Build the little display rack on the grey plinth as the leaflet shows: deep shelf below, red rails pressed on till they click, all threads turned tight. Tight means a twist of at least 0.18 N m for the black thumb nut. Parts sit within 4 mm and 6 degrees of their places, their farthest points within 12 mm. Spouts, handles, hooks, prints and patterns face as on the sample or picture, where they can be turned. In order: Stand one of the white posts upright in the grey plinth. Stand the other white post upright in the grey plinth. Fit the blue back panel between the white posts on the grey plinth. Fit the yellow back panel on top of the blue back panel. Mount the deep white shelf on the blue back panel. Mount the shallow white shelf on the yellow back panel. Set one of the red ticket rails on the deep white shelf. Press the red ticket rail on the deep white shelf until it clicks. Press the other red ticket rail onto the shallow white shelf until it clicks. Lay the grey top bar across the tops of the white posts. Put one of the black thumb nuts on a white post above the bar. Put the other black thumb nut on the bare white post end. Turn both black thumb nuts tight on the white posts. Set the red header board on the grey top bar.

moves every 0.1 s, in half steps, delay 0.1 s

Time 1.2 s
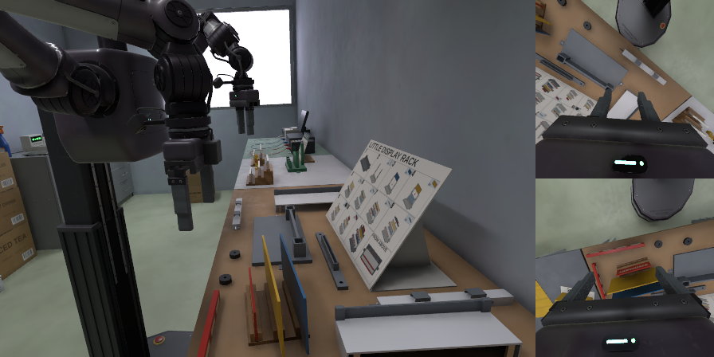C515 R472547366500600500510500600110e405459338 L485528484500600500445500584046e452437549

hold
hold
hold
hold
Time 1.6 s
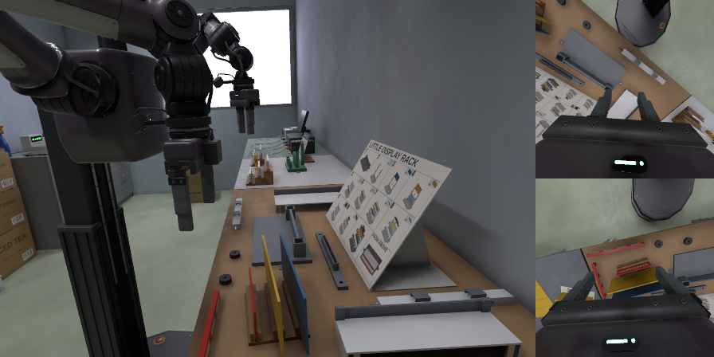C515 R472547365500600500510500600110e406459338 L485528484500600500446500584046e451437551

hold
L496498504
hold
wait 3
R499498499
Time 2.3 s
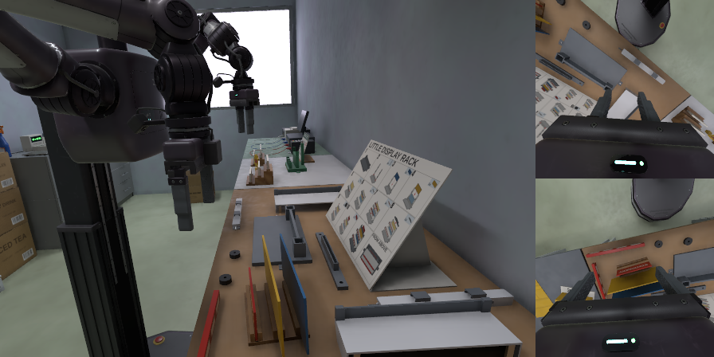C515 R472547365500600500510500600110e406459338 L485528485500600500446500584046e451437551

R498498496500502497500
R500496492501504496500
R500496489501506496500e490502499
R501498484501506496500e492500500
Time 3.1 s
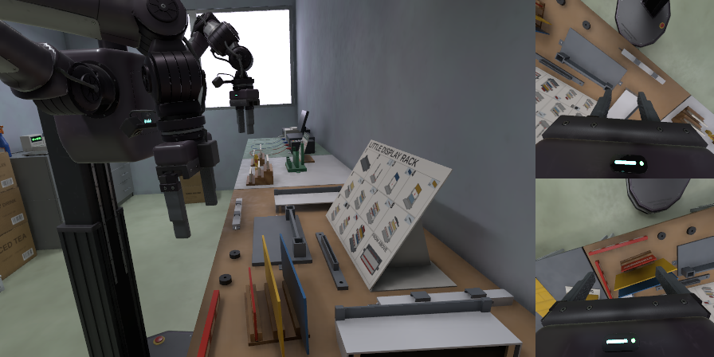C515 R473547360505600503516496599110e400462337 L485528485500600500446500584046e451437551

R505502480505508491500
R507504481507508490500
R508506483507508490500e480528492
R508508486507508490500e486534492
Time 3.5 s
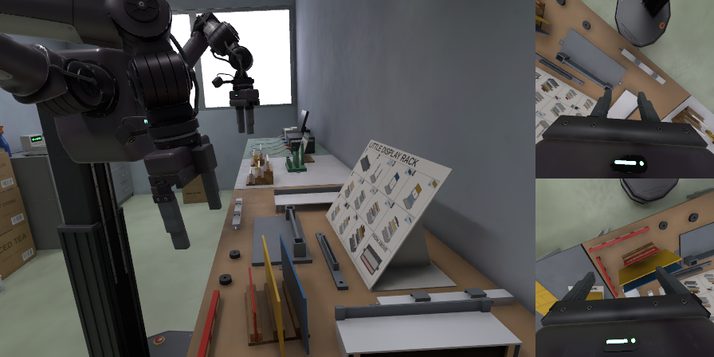C515 R475548355513599506523491597110e394467335 L485528485500600500446500584046e451437551

R510512490507508490500e491540492
R514514494507506490500e493544490
R518514498507504490500e498546490
R521514504508502491500e504546490
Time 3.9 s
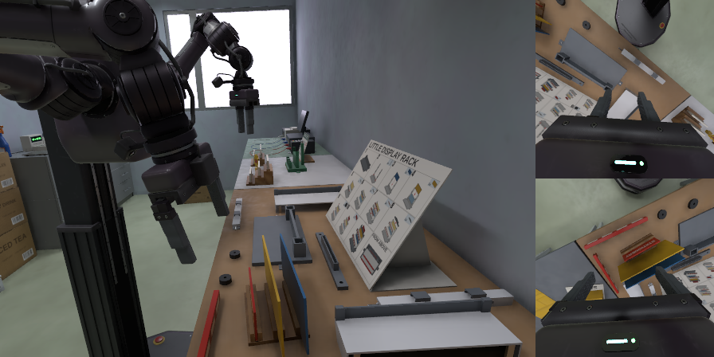C515 R479551352522597512527482595110e391475333 L485528485500600500446500584046e451437551

R524516509508500491500e513546493
R529516513505498491500e514546491
R532514516504496493500e522544491
R533512520503496491500e528536494
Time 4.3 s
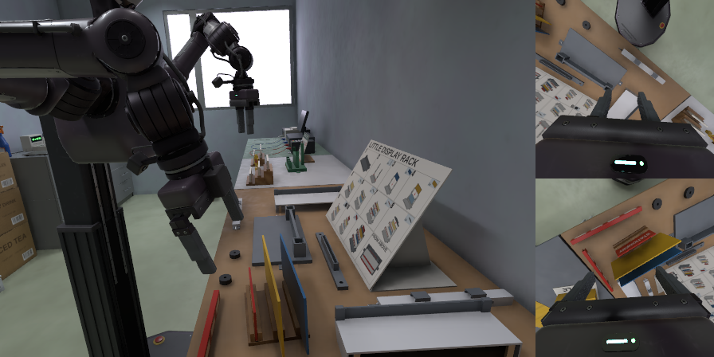C515 R484555353527595517526476593110e392485331 L485528485500600500446500584046e451437551

R534512522503494491500e530530495
R536508523501492493500
R537506525498492493500
R539502523496490493500e540516499 Le503500497
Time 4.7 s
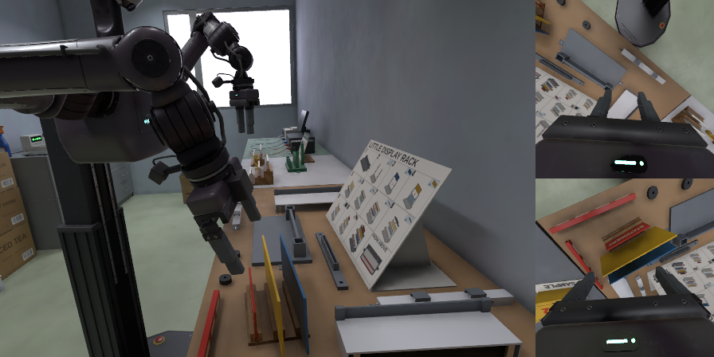C515 R494558358532593520519473594110e398491330 L485528485500600500446500584046e451437551

R537500522494490494500e541508500
R543494522491488492500e544504500
R539494517490490493500e541498503 Le501500499
R533492515491490495500e537496502
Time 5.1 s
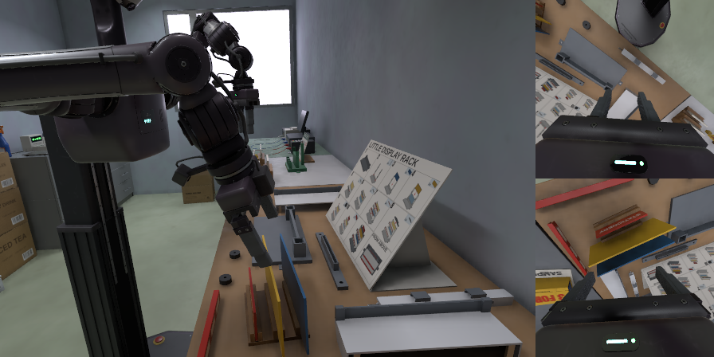C515 R502558363534592519510477597110e406494331 L485528485500600500446500584046e451437551

R533486509489490495500e537490502
R527488506487492496500e534484505 L497498503e504500496
R526486502489494495500e530486506
R525484499489494495500e527484506 Le504502498
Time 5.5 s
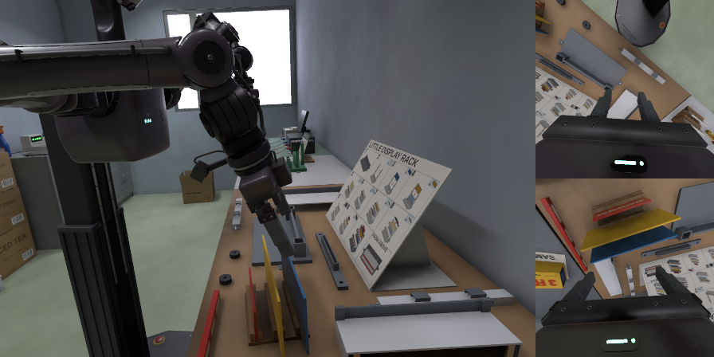C515 R510556364537592513503485599110e414491331 L485528485500600500446500584046e451437551

R521484498487494496500e528482508
R518484495487496496500e526482508
R515486495490496496500e517484505
R513486495491496497500e519482507
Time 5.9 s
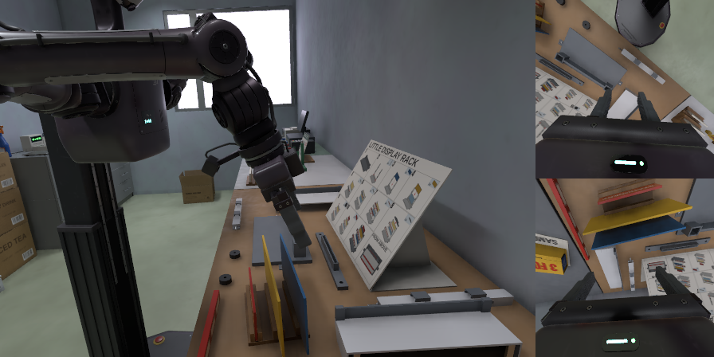C515 R515553363539592506499494600110e418488332 L485528485500600500446500584046e451437551

R510488496491498497500
R507488496
R503492497496500499500
R503494500
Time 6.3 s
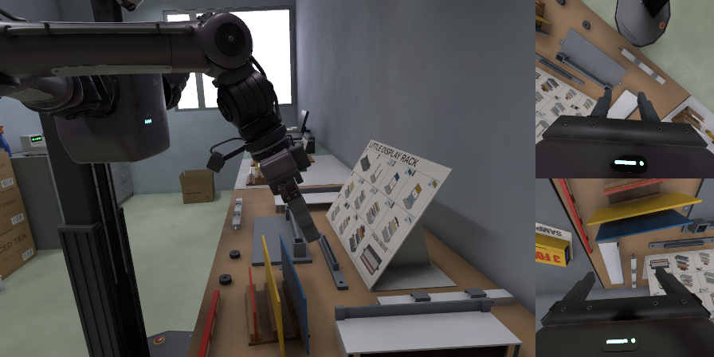C515 R517551361540592503497498600110e420485333 L485528485500600500446500584046e451438551

R500496503
hold
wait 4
R496496504
hold
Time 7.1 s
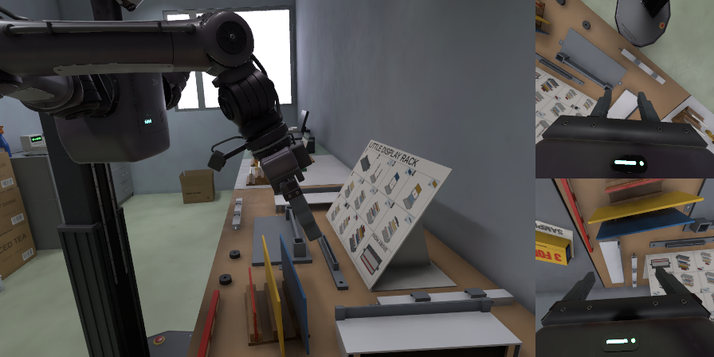C515 R518551361540591502497499600110e421485333 L485528485500600500446500584046e451438551

hold
hold
R507502504499500499460
R523510508499500499460
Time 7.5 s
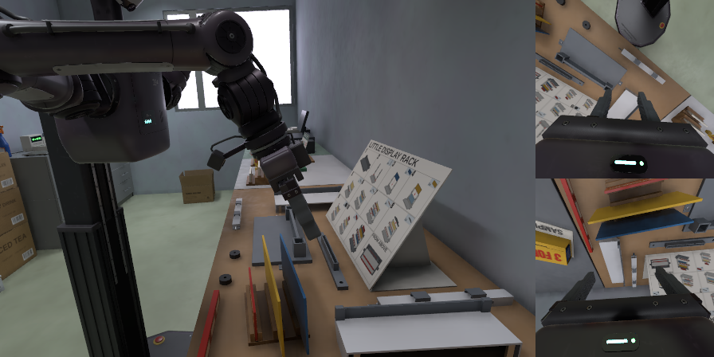C515 R518551361541591502497500600110e421485333 L485528485500600500446500584046e451438551

R544522512500500500460e551488519
R565532515
R581540519500500500460
R585550523500500500460
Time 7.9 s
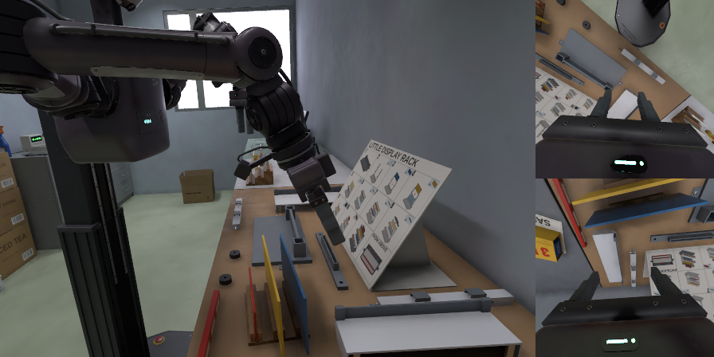C515 R530557364540591502497500600086e430483337 L485528485500600500446500584046e451438551

R584558525499500499467
R580564526
R573570525
R563578524499498499500e571536565
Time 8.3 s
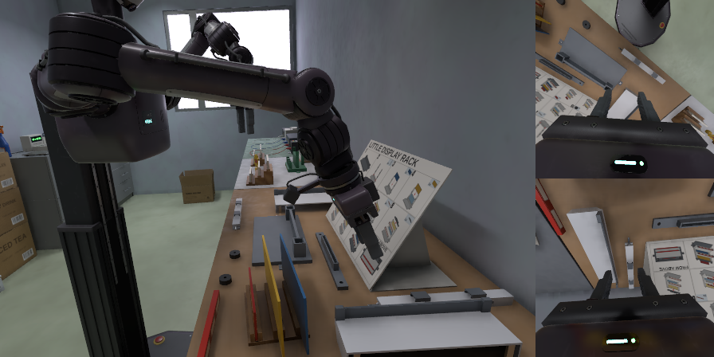C515 R547569368540592501497500600046e449487347 L485528485500600500446500584046e451437551

R544580520e555542558
R530574515e541542550
R513554507
R501532501
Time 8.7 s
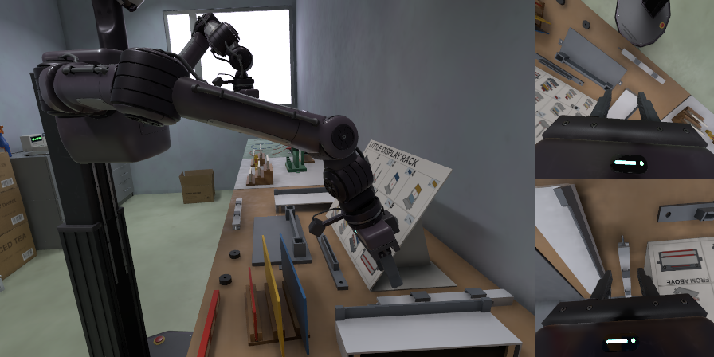C515 R559588372540592501496501600046e460496359 L485528485500600500446500584046e451438551

R497514500
R496502502
hold
hold
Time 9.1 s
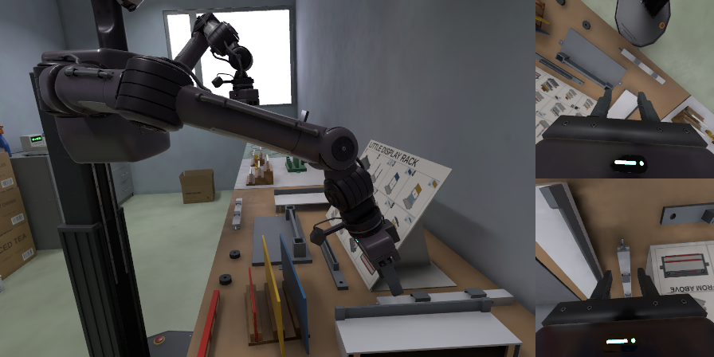C515 R559591372541591501496501600046e461498361 L485528485500600500446500584046e451438551

R497504503
R497512503
R497522500
R497528500
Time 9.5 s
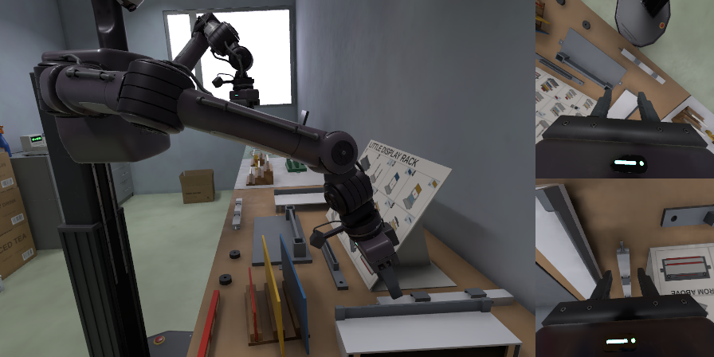C515 R559592373540591501496501600046e461499361 L485528485500600500446500584046e451438551

R496534502501502499500
R499534501
R499524501
R497512503
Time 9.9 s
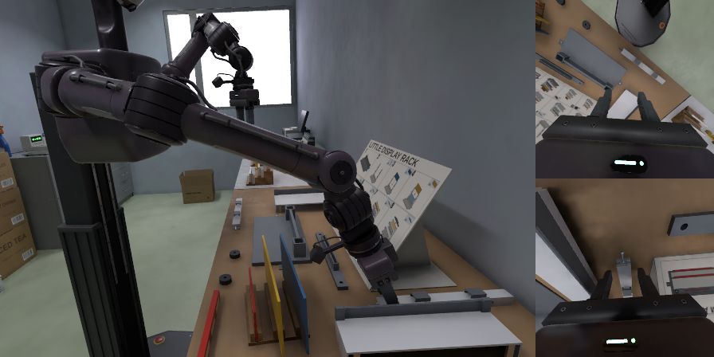C515 R559601372541591501497500600046e462504363 L485528485500600500446500584046e451438551

R496504502
hold
R497498500
R497498500500500500460
R496498502500500500460
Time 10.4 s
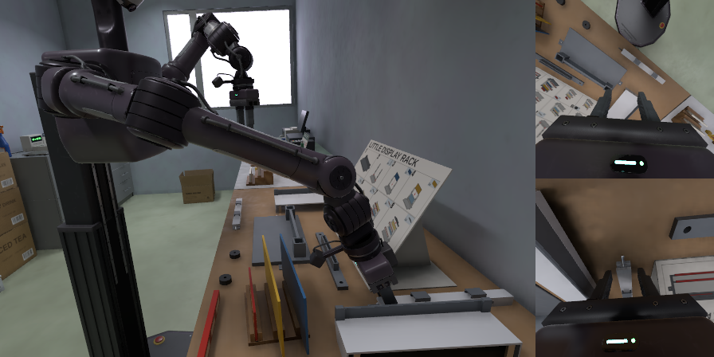C515 R559602372541591501497500600046e462505364 L485528485500600500446500584046e451438551

R496498502500500500460
R499496501
R499496501500500500469
hold
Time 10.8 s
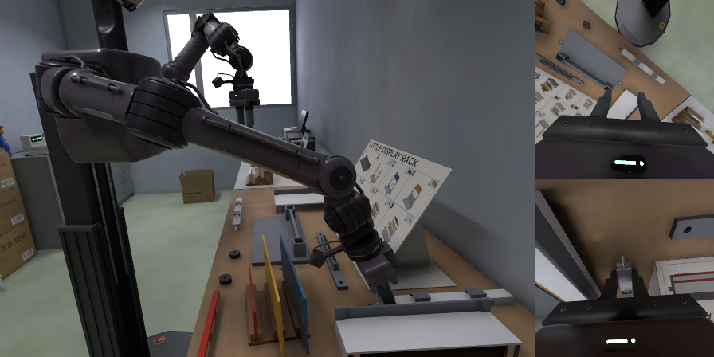C515 R559602372541591501497500600024e462505364 L485528485500600500446500584046e451438551

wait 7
R497496500
hold
hold
hold
R496486502 L495508511501498499500
R494472500 L494516524503494497500
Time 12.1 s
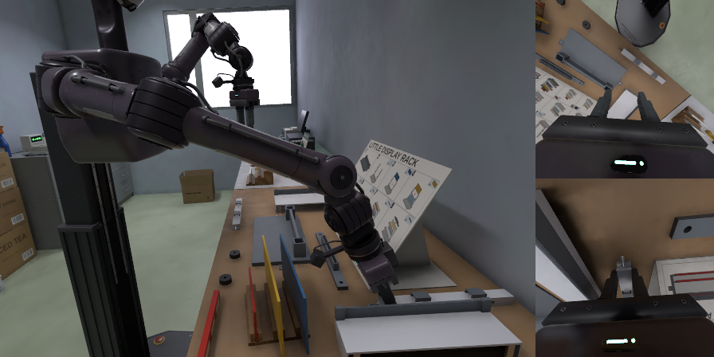C515 R559602372540591501497500600024e463505364 L485528485500600500446500584046e451438551

R491442495 L491526541507482490500e509520522
R483414486 L490536557514468483500e513522521
R471398470 L488542568519460480500e510510504
R458398454 L488544571524456478500e510496484
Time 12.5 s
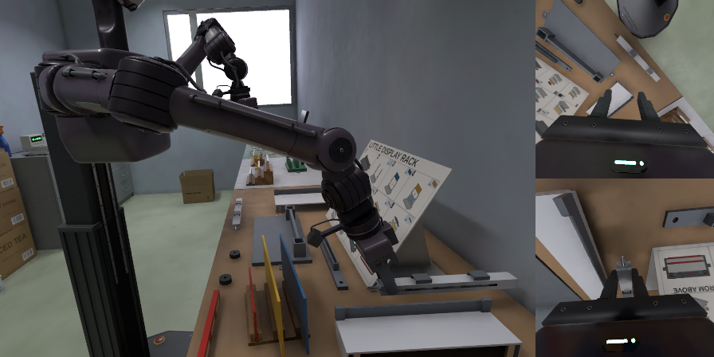C515 R556588370540591501497500600024e459498358 L484535495508599509432499573046e452441555

R449400443 L486544570526454478500e516488463
R446402441500498500500 L485544568529454481500e530490451
R446404443500490503500 L483544567529454484500e544500439
R445406450499478510500 L480548567529454487500e551508429
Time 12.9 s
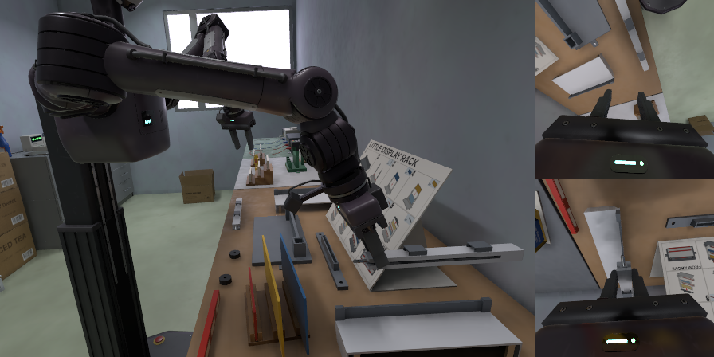C515 R547569359540592502496500600024e447488346 L482544509516594530412500548046e455439549

R448416462495464517500 L478550567532454489500e555514419
R454426470492452523500 L475552561532454492500e554520408
R457432476488446524500e532446536 L476554552530458495500e551530408
R460434481484446523500e535436544 L478552540524464498500e549544428
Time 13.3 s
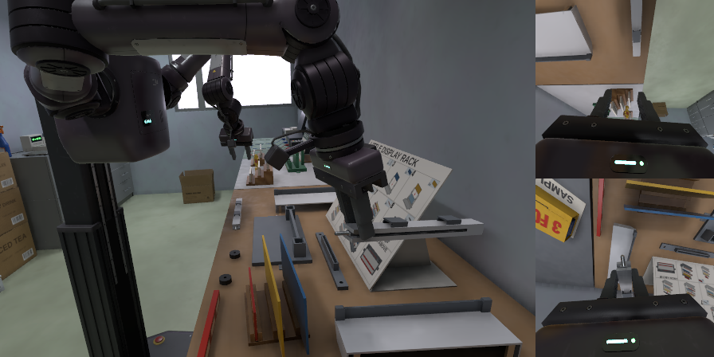C515 R535551349527596508470500595024e443478344 L477555523508582556401500514046e466442532

R460432481479446519500e534442546 L484542526514478500500
R461430485478446518500e525446546 L489530514506490500500
R460430493476446516500e515438548 L492516506
R463428495475444512500e503430547
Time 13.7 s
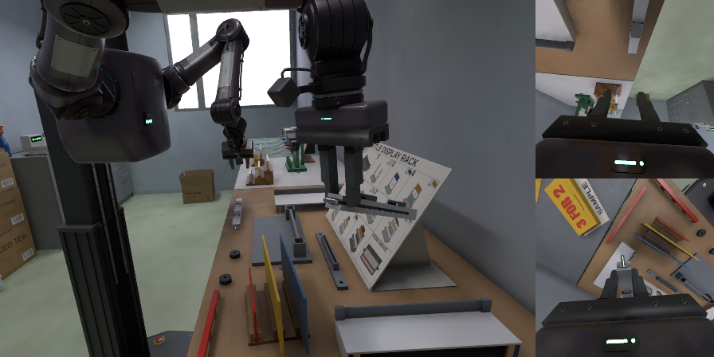C515 R526535344506600499429505571024e448465353 L474565529497574567400500495046e475451522

R465430502473444511500e490434540
R468432511473446508500e482440533
R472436523473446505500e475446526
R475440535472446504500e472454521
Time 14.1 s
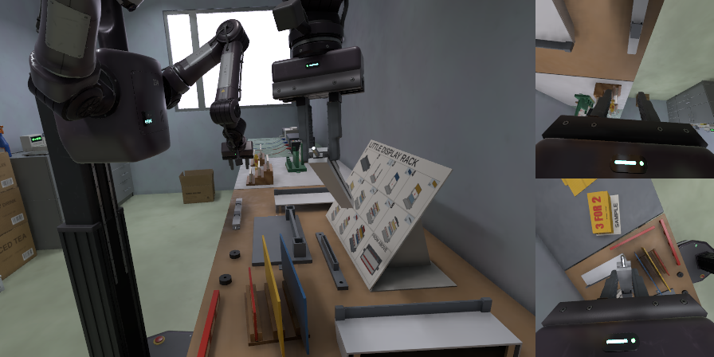C515 R520522345502598483408508538024e444450361 L474565529497574567400500496046e475451521

R481446546473446502500e471460516
R484454554475446501500e471464516
R489464561474446498500
R493472568474446495500
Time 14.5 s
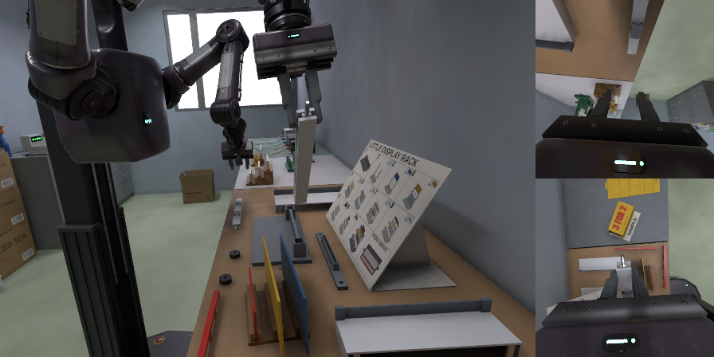C515 R516510355513592462401509489024e436440364 L474566529497574567400500496046e475451521

R496478571474446495500
R498484575476446494500
R501492578476446491500
R501498578476446488500e486484512
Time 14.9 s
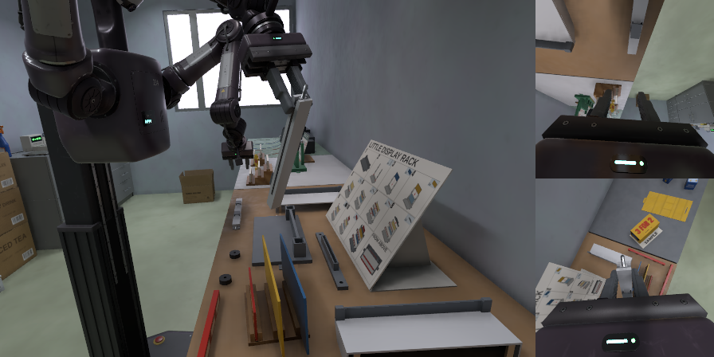C515 R516506371535581454415507448024e429435366 L474566529497574567400500496046e475451521

R502502579476446485500e490490507
R503504581478446482500e505514486
R505510582483446481500e512526473
R506514580485446478500e516532468
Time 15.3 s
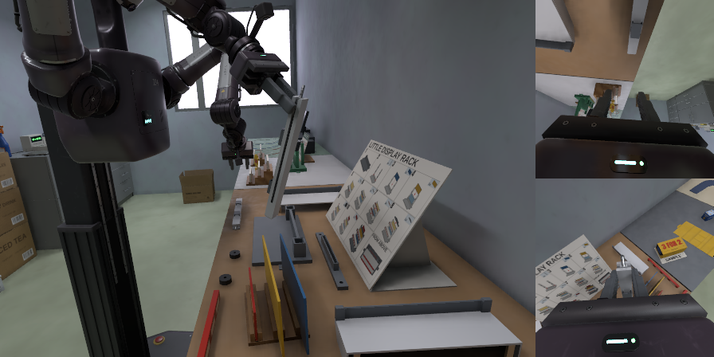C515 R517507389564566461445503417024e427434366 L474566529497575567400500496046e475451521

R505518579487446476500e524552454
R505522582489446473500e531574441
R504532589494448475500e533576451
R501544595497454477500e539574465
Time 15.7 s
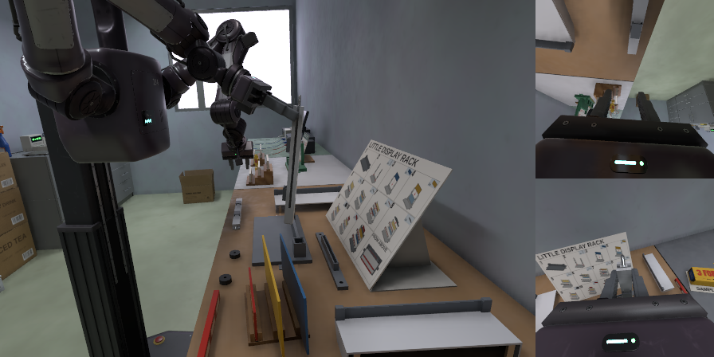C515 R519512407586549486484501401024e432444356 L474566529497574567400500496046e475451521

R499556582500472486500e559560496
R499564562500488494500e572532532
R500554538 L499500504
R496538516
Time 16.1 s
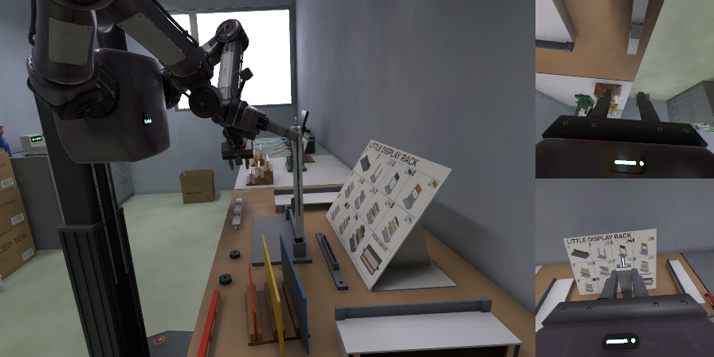C515 R519523422591540502502501400024e444456355 L474565528497574567400500496046e475451521

R494518503
hold
hold
hold
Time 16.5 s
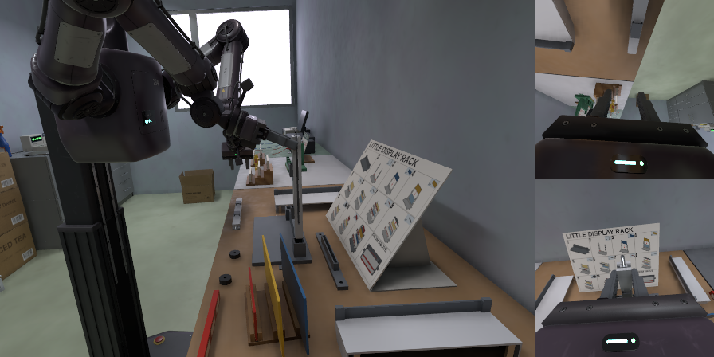C515 R519529423591541502502500400024e448458358 L474565529497574567400500496046e475451521

hold
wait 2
R497498503
hold
hold
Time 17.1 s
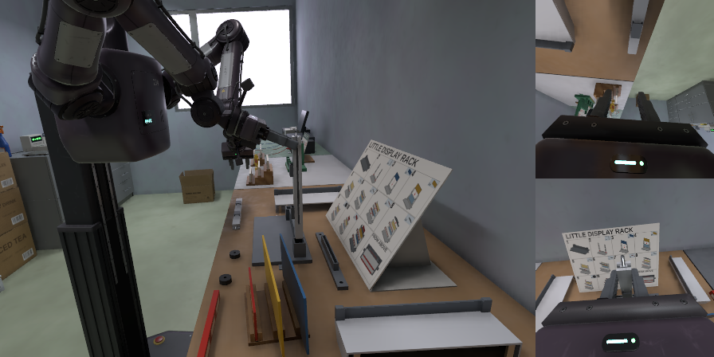C515 R519529423591541502502500400024e448458358 L474566529497574567400500496046e475451521

hold
R499502501
R499506501
R499508501
R497508503
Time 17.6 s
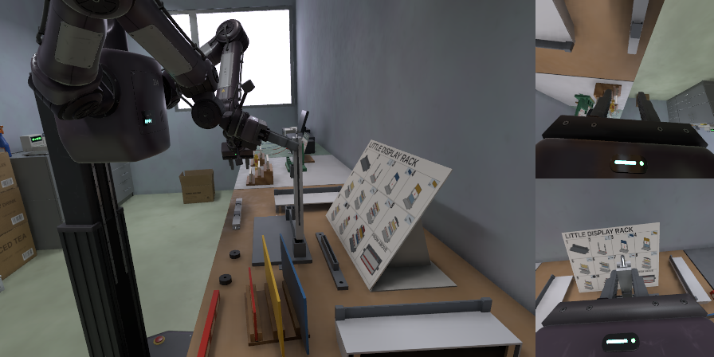C515 R519530423591541502502501400024e448458358 L474566529497574567400500496046e475451521

R497508503
R497508503497500500500
R496508502
R496508502
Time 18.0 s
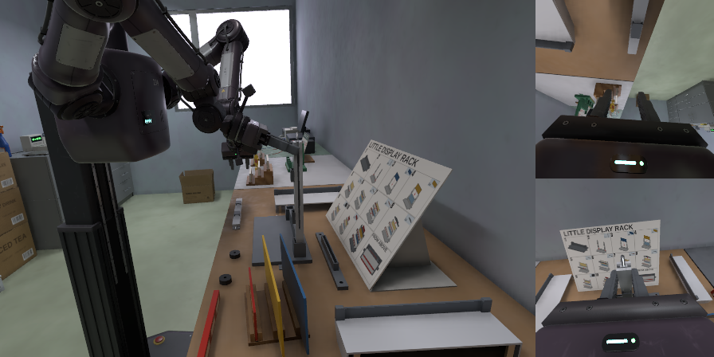C515 R520533424591541502502500400024e450459358 L474566529497574567400500496046e475451521

R497510500
R499508501
R499508501
R496508502
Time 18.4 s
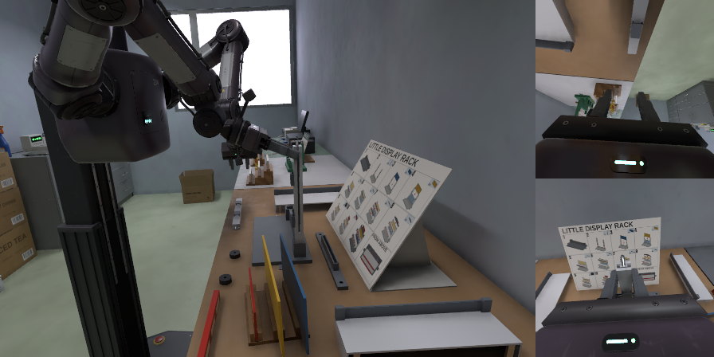C515 R520535424591541502502500400024e450460358 L474566529497574567400500496046e475451521

R496508502
R496508502
R497508500
R497508500
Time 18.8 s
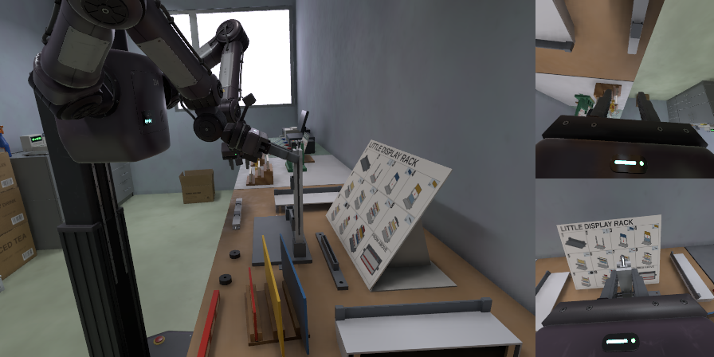C515 R520538424591541502502500400024e451461359 L474566529497574567400500496046e475451521

R496508502
R497510503
R497510503
R496508502
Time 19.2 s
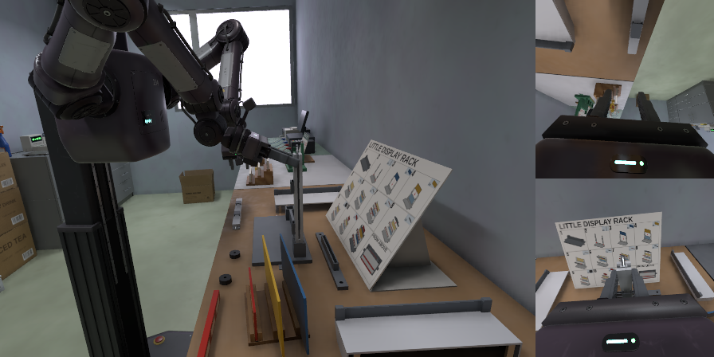C515 R520540424591541502502500400024e452462359 L474566529497574567400500496046e475451521

R496506502
R497506503
hold
R499498501
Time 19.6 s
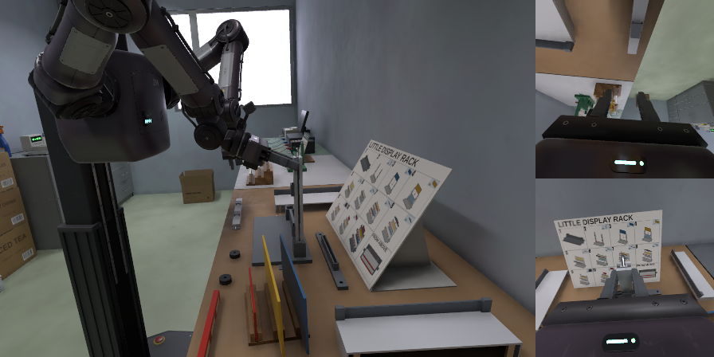C515 R520542424591541502502499400024e453463360 L474565529497574567400500496046e475451521

hold
hold
R496498502
hold
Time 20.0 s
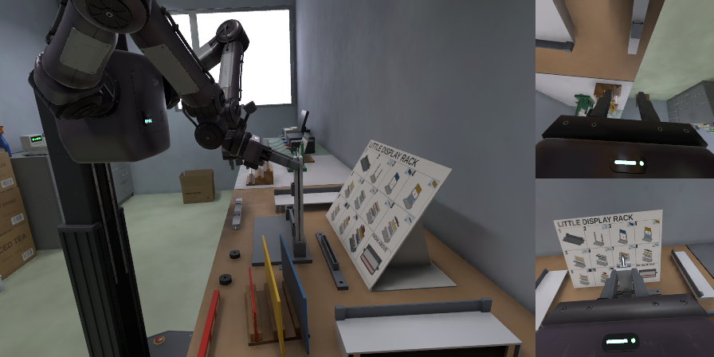C515 R520542424591541502502499400024e453463360 L474566529497574567400500496046e475451521

hold
R497498503500500500516
hold
hold
R497498500
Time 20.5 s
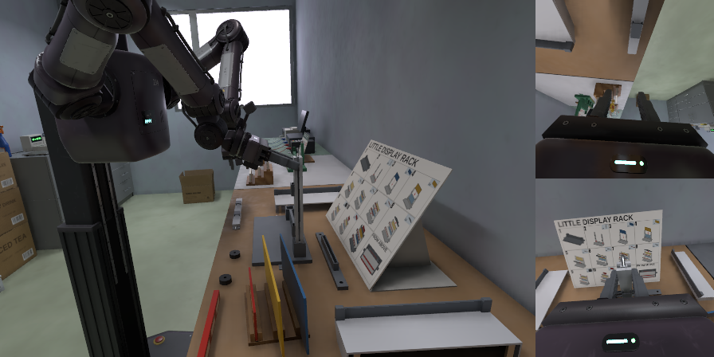C515 R520542424591541502502499400024e453463360 L474566529497574567400500496046e475451521

hold
hold
hold
R492496503 L497504494
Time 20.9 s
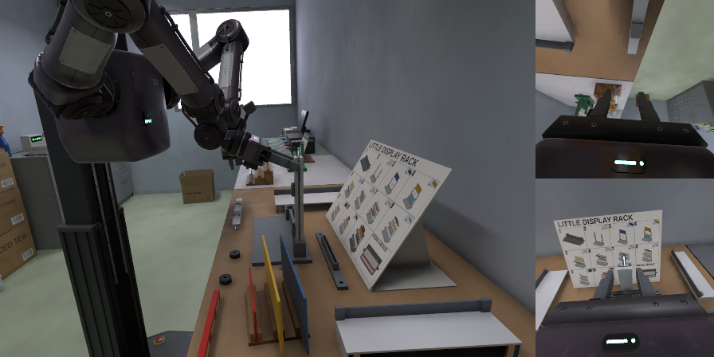C515 R520542423591541502502499400040e453462359 L474566529497574567400500496046e475451521

R484492502 L494510483
R472488501 L491522463
R458482501 L486536442
R452476493501502501500 L484550427
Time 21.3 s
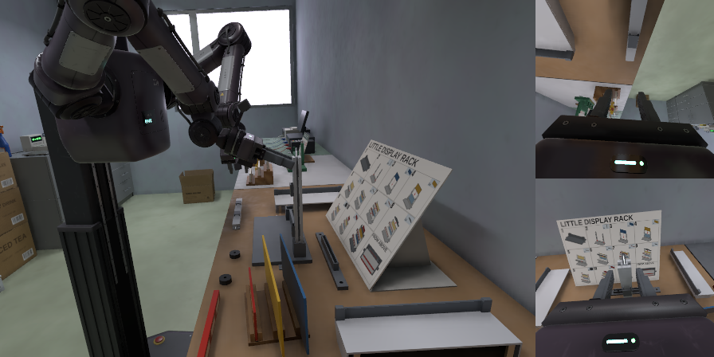C515 R515540424591541502502499400040e452464358 L473569523497574567400500496046e477454517

R454474481500506503500 L488564420
R465478464500516511500e507486515 L494568428
R477486445502530521482e498450528 L499564449
R487496432504542528500e485434533 L499552472
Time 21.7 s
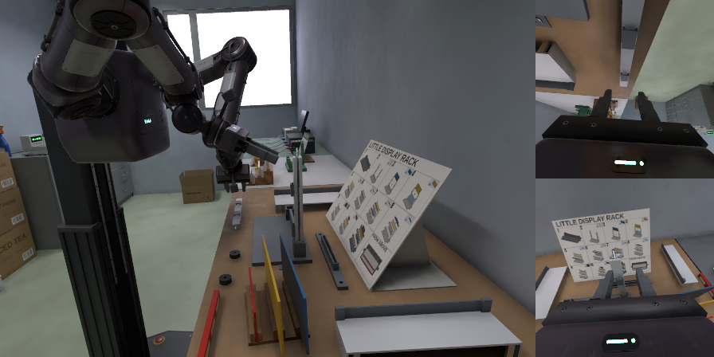C515 R507535417588547495494501400040e453465358 L471583506497574567400499496046e481468501

R493506429505548532500e477434527 L498536490
R498514429508550535500e474442522 L500520500
R501522432512550534500e475452518
R503526436516550532500e485476507
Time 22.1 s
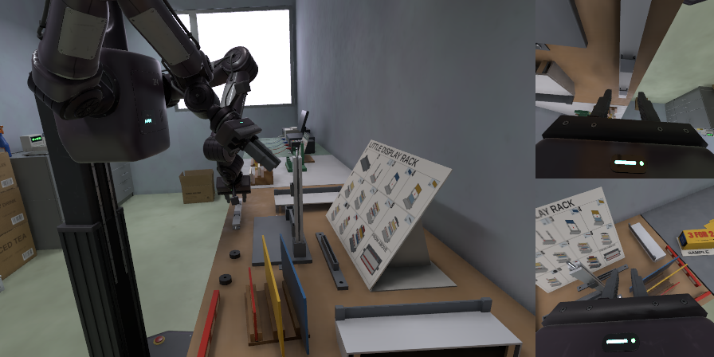C515 R506538401567567470459500409022e448451363 L471591504497574567400500496046e482476495

R503530439519550529500e497506492
R504534443522548526500e505524483
R504538446525548526500
R504538452527548523500
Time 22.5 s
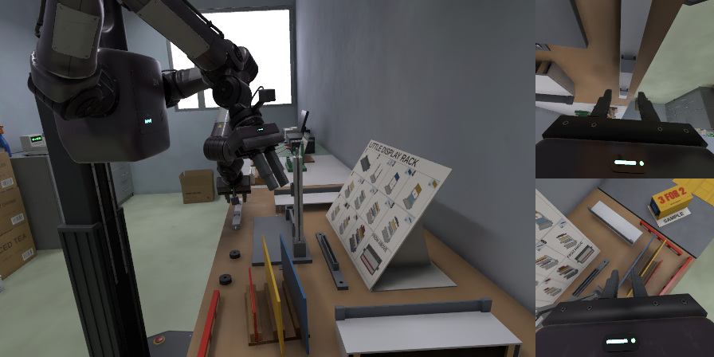C515 R508545387537585462428500431022e446450362 L471590504497574567400500496046e482476496

R506542456527548521500
R506544462529548516500
R508546466530548512500
R506552470530546509500
